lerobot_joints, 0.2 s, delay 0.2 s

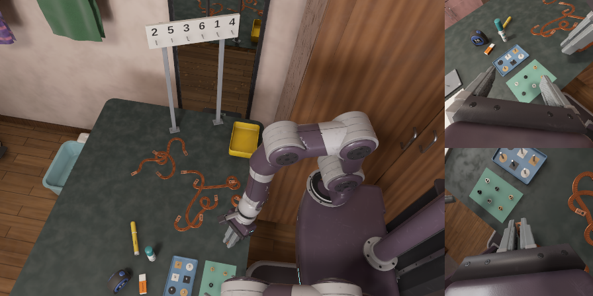R joints -10 9 75 97 138 28 11, 338 -69 84, 28 37 -89, 67 -73 -9, 12. L joints 1 36 48 127 -28 -77 138, 351 96 132, 64 -44 -64, -73 -61 -32, 94. Torso joints 771. Camera 377 301 1181, 1 -56 -83, -100 -9 4
{"right_j1.pos": -10.0, "right_j2.pos": 9.2, "right_j3.pos": 74.6, "right_j4.pos": 97.0, "right_j5.pos": 138.1, "right_j6.pos": 28.0, "right_j7.pos": 10.6, "right_grip.pos": 13, "left_j1.pos": 1.4, "left_j2.pos": 36.1, "left_j3.pos": 47.5, "left_j4.pos": 126.8, "left_j5.pos": -27.6, "left_j6.pos": -76.7, "left_j7.pos": 138.1, "left_grip.pos": 100, "t1.pos": 771.2}

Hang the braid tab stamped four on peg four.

{"right_j1.pos": -7.3, "right_j2.pos": 5.6, "right_j3.pos": 46.8, "right_j4.pos": 118.3, "right_j5.pos": 121.6, "right_j6.pos": 14.9, "right_j7.pos": 38.8, "right_grip.pos": 0, "left_j1.pos": 1.4, "left_j2.pos": 36.1, "left_j3.pos": 47.5, "left_j4.pos": 126.8, "left_j5.pos": -27.6, "left_j6.pos": -76.7, "left_j7.pos": 138.1, "left_grip.pos": 100, "t1.pos": 771.2}
